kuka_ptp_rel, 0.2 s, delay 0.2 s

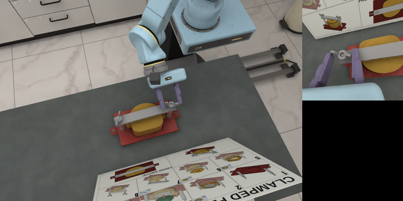R joints 36 26 -20 128 90 63 19, 464 -299 111, 85 3 -53, 2 -100 -3, 39. Torso joints 501. Camera 688 -409 708, -38 12 -92, 27 96 1

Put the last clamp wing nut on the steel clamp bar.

PTP_REL {A1 -0.03, A2 -0.02, A3 -0.01, A4 0.02, A5 0.06, A6 -0.05, A7 -0.02}
GRIP(55.4)
